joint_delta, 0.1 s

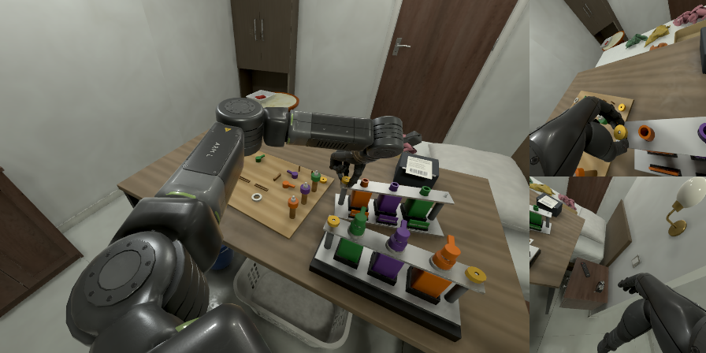R joints 14 119 15 121 107 -67 38, 365 -336 1190, 0 0 -100, 100 0 0, 96, tips 15 -12 123, 21 106 124, 4 106 125, -13 107 122, -28 104 102. L joints 98 46 -101 88 60 -96 108, 558 351 968, 0 0 -100, -39 -92 0, 24, tips 15 -26 124, 24 -64 125, 6 -66 125, -10 -40 66, -21 -39 59. Torso joints 294. Base. Head 54 37. Camera 63 69 1397, 44 65 -62, 81 -59 -3

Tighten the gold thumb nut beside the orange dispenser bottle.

R500500500499501499499500t500500500 L502587506584468657271497t499499500i500503500m500501500r500500500l500500500 B500500500
